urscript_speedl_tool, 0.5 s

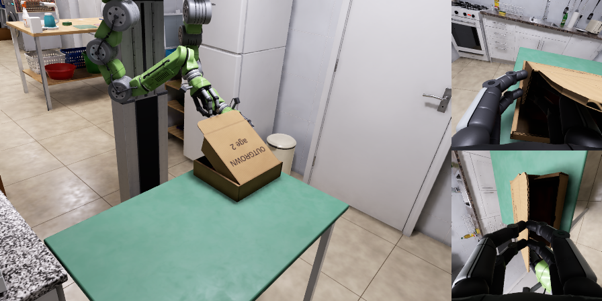R -17 512 1246, 51 72 -47, -52 69 49, 0, tips 18 -7 146, 18 6 146, -18 6 146, -18 -6 146. L 142 610 1291, 69 33 -65, -64 -15 -75, 1, tips 19 11 145, 18 -6 145, -18 -13 146, -18 3 145. Base. Camera 747, 4 48 88, 100 -7 0

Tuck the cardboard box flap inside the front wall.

speedl(in_tool([0.000, 0.003, 0.015, 0.00, 0.00, 0.00]), a=5) # right
rq_move(255) # right
set_thumb([0.000, 0.000, 0.000]) # right
set_index([0.000, 0.000, 0.000]) # right
set_middle([0.000, 0.003, -0.001]) # right
set_ring([0.000, 0.000, 0.000]) # right
speedl(in_tool([0.000, 0.000, 0.000, 0.00, 0.00, 0.00]), a=5) # left
rq_move(255) # left
set_thumb([0.000, 0.000, 0.000]) # left
set_index([0.000, 0.000, 0.000]) # left
set_middle([0.000, 0.000, 0.000]) # left
set_ring([0.000, 0.000, 0.000]) # left
set_base([0.000, 0.000, 0.000])
